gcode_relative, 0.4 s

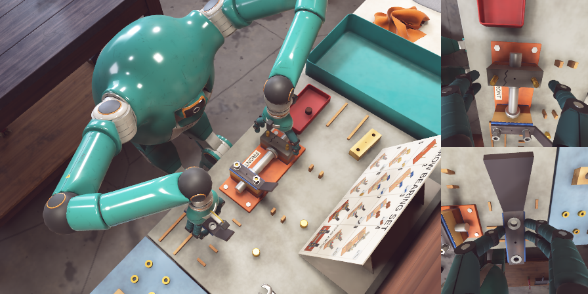R 453 -277 139, -1 -1 -100, -4 -100 1, 30, tips 0 -24 145, 12 23 147, -12 23 146. L 433 51 97, -1 0 -100, 100 -4 -1, 116, tips 0 67 145, 12 -66 146, -12 -66 147. Base. Camera 816 -483 1209, -39 32 -86, 76 64 -11

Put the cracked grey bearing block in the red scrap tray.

T1 G91 G1 X0.0 Y0.0 Z0.0 A0.2 B-0.5 C0.0 S15.4
T2 G91 G1 X-0.4 Y-0.9 Z-18.8 A0.0 B0.0 C0.0 S116.9
